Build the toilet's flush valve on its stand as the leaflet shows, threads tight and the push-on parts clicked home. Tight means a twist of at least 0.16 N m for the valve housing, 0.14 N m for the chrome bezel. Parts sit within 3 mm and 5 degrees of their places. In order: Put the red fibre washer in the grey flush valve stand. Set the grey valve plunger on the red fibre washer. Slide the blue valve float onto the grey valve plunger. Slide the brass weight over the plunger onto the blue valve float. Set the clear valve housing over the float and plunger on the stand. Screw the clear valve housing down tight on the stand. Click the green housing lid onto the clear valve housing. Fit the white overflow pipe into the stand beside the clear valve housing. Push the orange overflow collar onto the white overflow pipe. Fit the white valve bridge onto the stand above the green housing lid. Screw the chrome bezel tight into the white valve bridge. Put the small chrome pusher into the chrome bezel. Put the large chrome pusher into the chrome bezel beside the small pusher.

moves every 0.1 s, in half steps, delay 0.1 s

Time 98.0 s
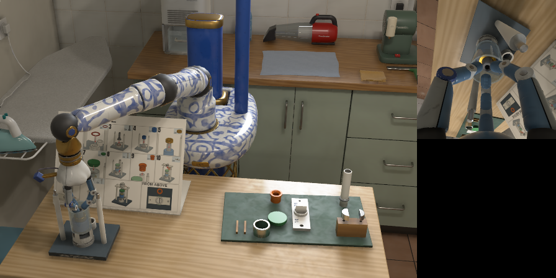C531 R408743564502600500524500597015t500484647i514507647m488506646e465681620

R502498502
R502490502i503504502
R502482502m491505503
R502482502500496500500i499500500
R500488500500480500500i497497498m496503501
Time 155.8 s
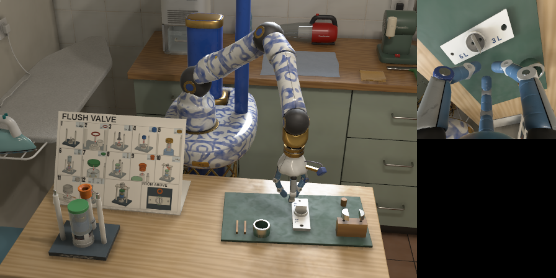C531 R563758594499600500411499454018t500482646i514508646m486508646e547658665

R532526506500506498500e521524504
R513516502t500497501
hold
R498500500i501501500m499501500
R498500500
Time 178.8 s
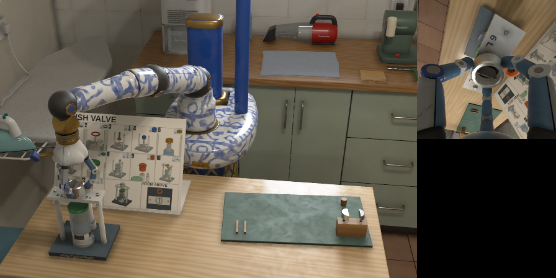C531 R408727563500600500518500598051t500468646i530517646m472518646e460676625

R498498500500410500500i503501500m497501500
R500498500500402500500t500496500i502501500
R500498500500400500500i500501500
R500498500502400500500m499500500
R500498500502400502500
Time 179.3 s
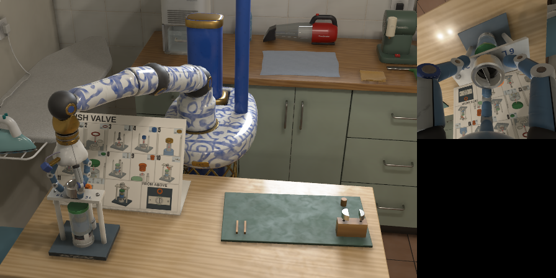C531 R408727563500600500441500581059t500462646i533519646m468519646e459674625

R498500502500400500500
R500498502500398500500
R498500500500400500500
R500500500502400500500
R500498500502400502500
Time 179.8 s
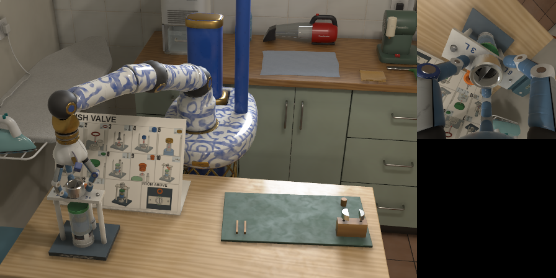C531 R408727563500600500400500499060t500462646i533519646m468519646e458673627

R500498500500400502500e502498500
R500500500500400500500
R500500500502400500500
R498498502502400500500
R500498502500400500500
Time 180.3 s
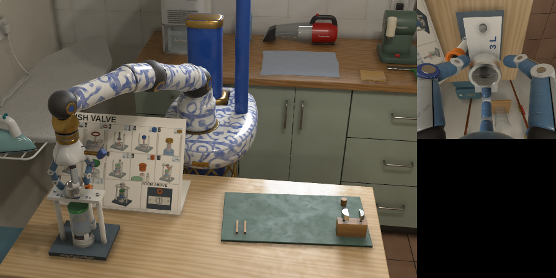C531 R408727563500600500435500424060t500462646i533519646m468519646e457673627

R500498500500400500500
R500500500502400502500
R498500500502400502500
R500500500500400500500
R500498502500400500500
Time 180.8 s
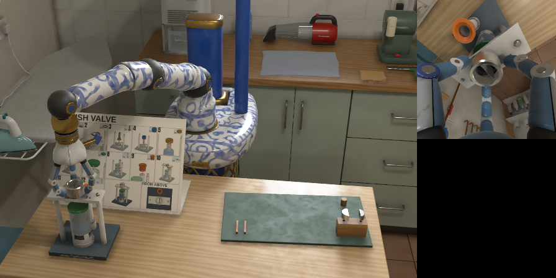C531 R408726563500600500533500406060t500462646i533519646m468519646e455672628

R500498502500400502500
R500498500500398502500
R500500500502400502500
R498500500502400502500
R500500500500400500500e500500500
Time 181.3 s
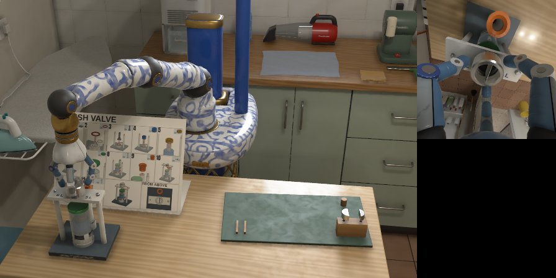C531 R408726563500600500596500472060t500462646i533519646m468519646e454671630

R500498500500400500500
R500498500500402502500t500502500i498498500m501499500
R498500500500420502500t500504500i496497500m503498500
R500500502500444500500t500504500
R500500500500470500500t500504500i496498500m503498500
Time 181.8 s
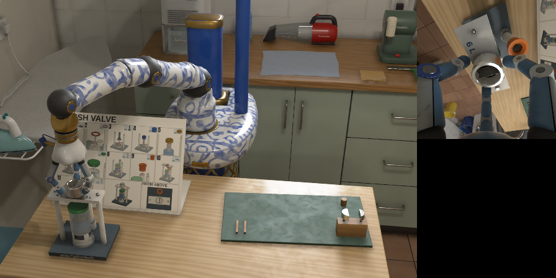C531 R408726563500600500583500556056t500464646i531518646m468518646e453671630

Rt500504500i496498500m503498500
Rt500504500i501500500m503498500
Rt500504501i501500500m499501501
R500500500500504500500t500504501
R500500500500522500500t500502499i495497499m504498499
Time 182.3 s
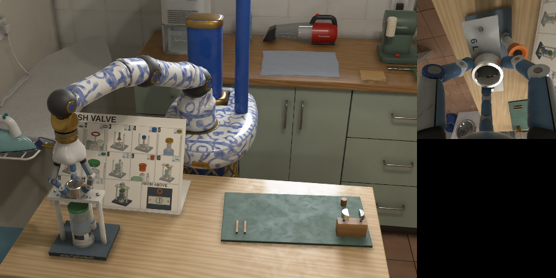C531 R408726563500600500574500567050t500469647i530517647m471517646e453671631

R502502500500544500500t500505497i490494497m509495497
R502502500500568500500t500508497i487493496m512493496
R500502500500590498500m510494497
R502502500500598498500
R502500500500600500500m509495497
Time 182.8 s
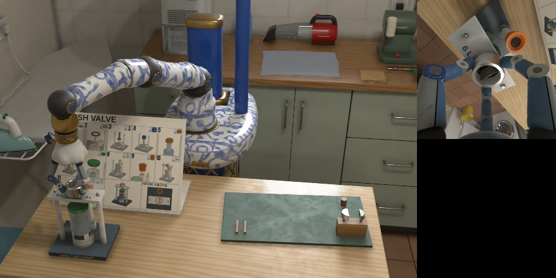C531 R408726563500600500597500523047t500471646i529516646m473516646e453671630

R502500500498600500500
R502502498498602498500
R502502498498600498500
R502502498500600498500
R501502496500600498500
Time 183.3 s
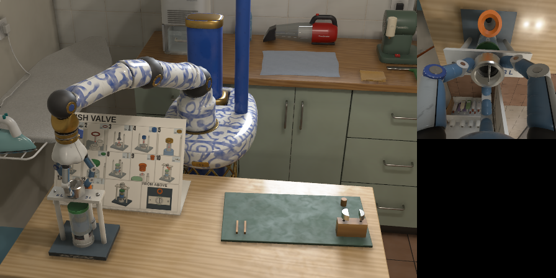C531 R407726563500600500581500442047t500470646i529515646m473516646e455671629

R501502496498602500500
R501502496498600500500
R501502496498600498500t500508497i487496496m507495497e511504492
R501502496498600498500
R501502496498600500500
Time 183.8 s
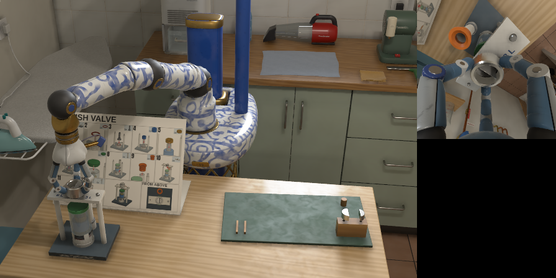C531 R408727564500600500491500400047t500469647i529514646m473514646e456672628

R499502496498600500500i490496497m509497498
R499500496498602500500
R499500496498602500500
R499502496498600500500i491495497m511497497
R500502498498600500500
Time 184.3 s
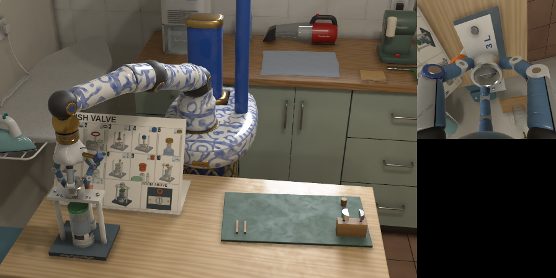C531 R408727563500600501414500449047t500469646i527515646m471514646e458673627

R500502498498600500500
R499502496498602500500i491494497
R500502498498602500500
R500502498498600500500
R500502498498600500500
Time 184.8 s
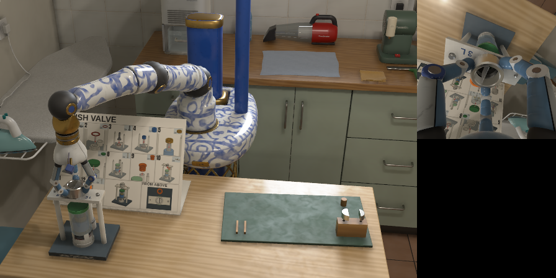C531 R408727563500600500409500540047t500470646i528515646m471515646e459673626

R500502498498600500500e504510491
R500502498500600500500i490493496m510495497
R500502498500600500500
R500502500498598500500
R500502500498580500500
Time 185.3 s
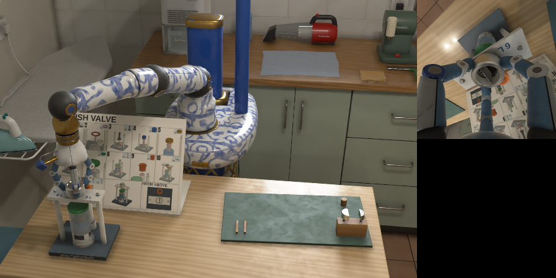C531 R408727563500600500479500598047t500471646i529515646m472516646e459676625

R500502500500558500500
R500502500500532500500
hold
Ri488494496m508494497
hold
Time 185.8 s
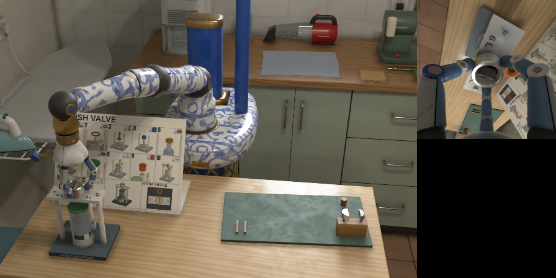C531 R408727563500600500525500597047t500470646i530515646m473516646e460676625

Rt500505499i491495497m506495498
Rt500502499i497498499m502499499
Rt500499500i501500500m500501500
R500504500t500499500i501501500m499501500
R500504500500496500500t500498500i501501500m498501500
R500502500500478500500t500498500i502501500m498501500
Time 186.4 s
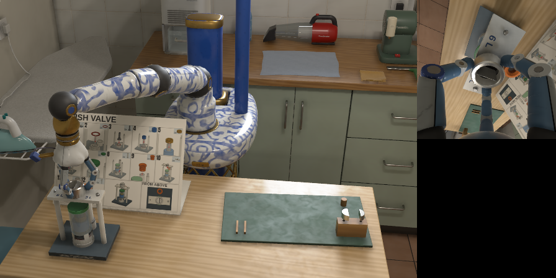C531 R408727563500600500524500597050t500469646i531516646m472517646e460676625

R500498500500458500500t500496500i503502500m497502500
R500498500500432500500t500496500
R500498500502414500500t500496500i500501500
R500498500502406500500i499501500m498501500
R498498500500404500500i499501500
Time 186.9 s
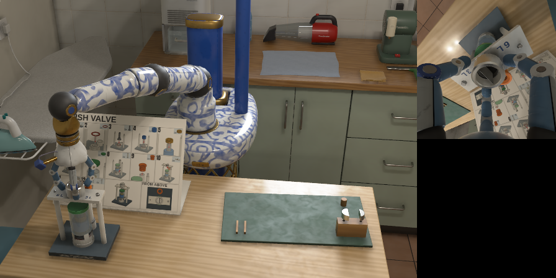C531 R408727563500600500469500595058t500463646i534518646m469519646e460675625

R500498500500402500500m499500501
R500498500500404500500i500501500e502498500
R498498500500404500500
R500500500500408502500t500502500i498499500m502499500
R500498502500424502500t500504500i496498500m505498500
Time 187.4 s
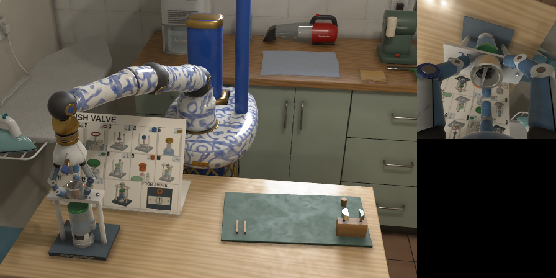C531 R408727563500600500406500534059t500463646i533519646m467519647e459674626

R500498502502444500500m505498500
R500500500502470500500t500504500i496498500m504497500
Rt500504500i496498500m500500499
Rt500499500i496498500
Ri496498500m499500500
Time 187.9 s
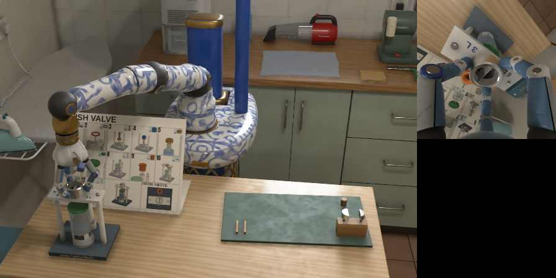C531 R408727563500600500400500499050t500468646i528516646m470517647e458674626

R500500500500504500500t500501500i499499500m501499500
R500500500500520500500t500505499i495497498m506497499
R500502500500542500500t500508498i491495497m510494497
R500502502498568498500t500508498i490495496m511493496
R500502502498586498500m510493497
